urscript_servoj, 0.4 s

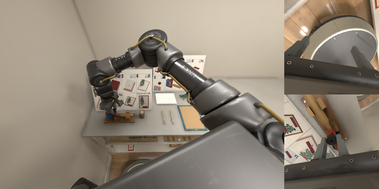R joints 100 -4 -109 89 -70 10 133, 487 18 934, 0 0 -100, -77 64 0, 25. L joints 17 -9 138 44 13 -39 -122, 114 251 378, 12 -23 -97, 36 -89 26, 110. Torso joints 752. Head -22 49. Camera 123 -29 1446, 61 -25 -75, -37 -93 0
servoj([1.7402, -0.0723, -1.9084, 1.5534, -1.2244, 0.1747, 2.3204]) # right
rq_move(196) # right
servoj([0.3048, -0.1525, 2.4171, 0.7704, 0.2339, -0.6758, -2.1335]) # left
rq_move(0) # left
set_torso([0.752])
set_head([-0.3811, 0.8486])

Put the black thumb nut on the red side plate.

servoj([1.7246, -0.0679, -1.8822, 1.5489, -1.2539, 0.1608, 2.6489]) # right
rq_move(161) # right
servoj([0.3062, -0.1534, 2.4168, 0.7739, 0.2349, -0.6780, -2.1340]) # left
